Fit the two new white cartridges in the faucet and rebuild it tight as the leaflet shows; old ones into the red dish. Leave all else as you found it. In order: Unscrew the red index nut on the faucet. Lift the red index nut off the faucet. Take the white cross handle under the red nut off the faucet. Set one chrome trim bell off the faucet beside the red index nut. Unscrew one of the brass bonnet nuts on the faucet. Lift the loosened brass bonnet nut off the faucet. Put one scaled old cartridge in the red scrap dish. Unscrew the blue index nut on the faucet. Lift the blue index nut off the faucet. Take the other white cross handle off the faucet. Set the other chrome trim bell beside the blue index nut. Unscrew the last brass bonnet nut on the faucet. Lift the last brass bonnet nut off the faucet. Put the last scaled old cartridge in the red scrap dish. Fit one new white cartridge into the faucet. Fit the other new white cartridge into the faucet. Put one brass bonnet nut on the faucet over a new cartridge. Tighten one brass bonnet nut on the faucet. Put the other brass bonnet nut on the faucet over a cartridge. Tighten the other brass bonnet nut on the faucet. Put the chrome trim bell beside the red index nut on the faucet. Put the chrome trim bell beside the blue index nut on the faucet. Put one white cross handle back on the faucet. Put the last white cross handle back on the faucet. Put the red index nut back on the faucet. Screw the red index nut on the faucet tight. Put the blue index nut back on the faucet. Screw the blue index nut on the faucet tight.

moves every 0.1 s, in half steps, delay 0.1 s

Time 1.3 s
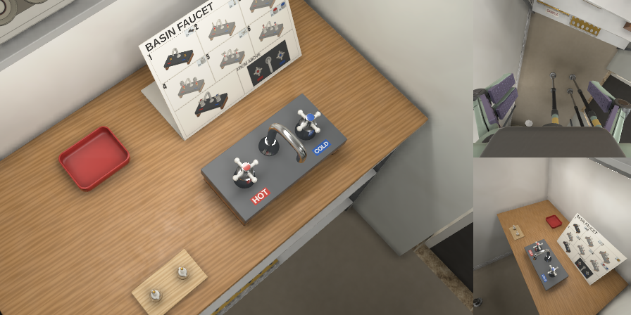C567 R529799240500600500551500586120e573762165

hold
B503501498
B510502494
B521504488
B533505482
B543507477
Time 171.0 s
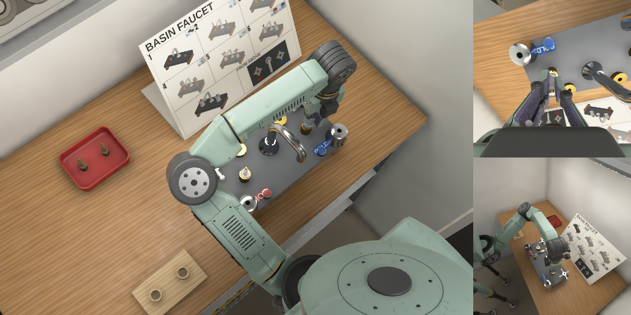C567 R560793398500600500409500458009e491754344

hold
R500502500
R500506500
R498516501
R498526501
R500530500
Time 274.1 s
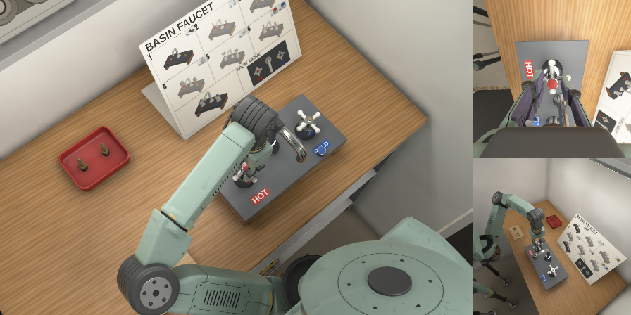C567 R521793367500600500423500564031e474754293

R500500500500388500500e498504501
R500498500500390500500e497504503
R500498500500388500500e498502501
R500500500500388500500e503494497
R500500500500388500500e501498497
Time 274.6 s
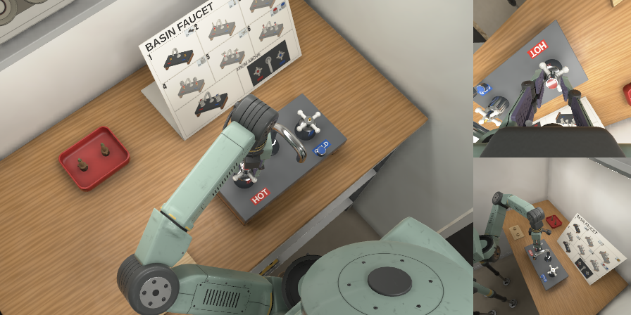C567 R521793367500600500404500471031e474754293

R500500500500386500500e500500500
R500500500500388500500e498502501
R500500500500390500500e497504503
R500500500500388500500e498504501
R500500500500386500500e503496497
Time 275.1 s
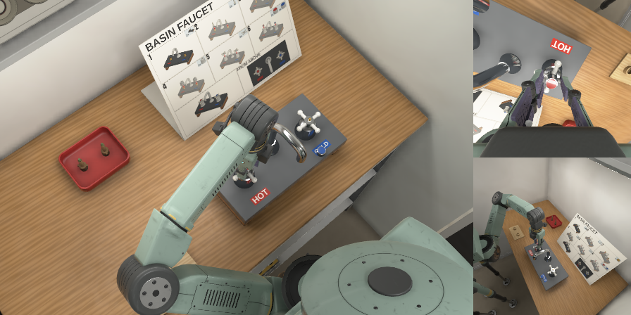C567 R521793367500600500472500404031e473754293

R500500500500388500500e507488492
R500498500500388500500e515476484
R500500500500394500500e512480488
R500500500500430500500
hold
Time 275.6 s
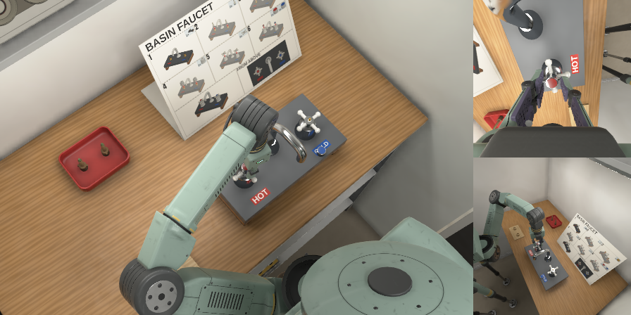C567 R521793367500600500557500418031e476750290

hold
hold
R500500500500502500480
R500500500500504500500
R500500500500516500500
R500500500500534500500e483526516
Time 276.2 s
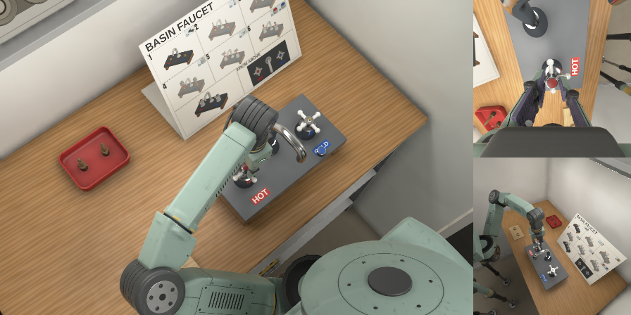C567 R521793367500600500554500416022e476750291

R500500500500564500500
R500500500500594500500
R500500500500610500500e469568547
R500500500500612500500e481546531
R502500499499614498500e493516510
